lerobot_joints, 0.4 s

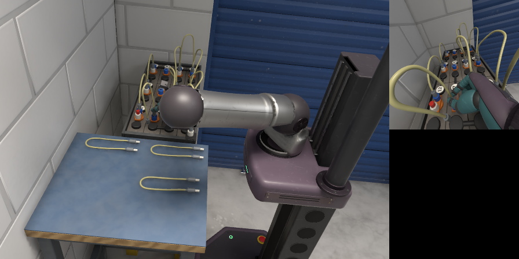R joints -29 74 -59 123 2 -23 138, 473 -284 67, 72 -23 -66, -31 -95 1, 0, tips 18 39 124, 17 55 127, 7 44 65, -10 41 57, -22 40 52. Torso joints 718. Base. Camera 332 763 792, -2 -79 -61, -100 -5 9
{"j1.pos": -28.9, "j2.pos": 74.0, "j3.pos": -59.0, "j4.pos": 123.3, "j5.pos": 1.9, "j6.pos": -23.4, "j7.pos": 137.7, "grip.pos": 0, "thumb_x.pos": 18.4, "thumb_y.pos": 39.0, "thumb_z.pos": 124.0, "index_x.pos": 17.5, "index_y.pos": 55.4, "index_z.pos": 126.6, "middle_x.pos": 6.7, "middle_y.pos": 43.7, "middle_z.pos": 64.5, "ring_x.pos": -9.9, "ring_y.pos": 41.4, "ring_z.pos": 57.2, "little_x.pos": -21.6, "little_y.pos": 40.4, "little_z.pos": 52.0, "t1.pos": 717.5, "forward.pos": 0.0, "left.pos": 0.0, "turn_left.pos": 0.0}

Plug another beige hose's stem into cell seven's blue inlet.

{"j1.pos": -28.4, "j2.pos": 72.1, "j3.pos": -59.1, "j4.pos": 123.6, "j5.pos": 0.3, "j6.pos": -22.8, "j7.pos": 136.7, "grip.pos": 0, "thumb_x.pos": 17.3, "thumb_y.pos": 57.1, "thumb_z.pos": 117.1, "index_x.pos": 20.2, "index_y.pos": 31.7, "index_z.pos": 116.2, "middle_x.pos": 6.7, "middle_y.pos": 44.2, "middle_z.pos": 63.9, "ring_x.pos": -9.9, "ring_y.pos": 41.9, "ring_z.pos": 56.4, "little_x.pos": -21.4, "little_y.pos": 40.8, "little_z.pos": 51.4, "t1.pos": 717.0, "forward.pos": 0.0, "left.pos": 0.0, "turn_left.pos": 0.0}
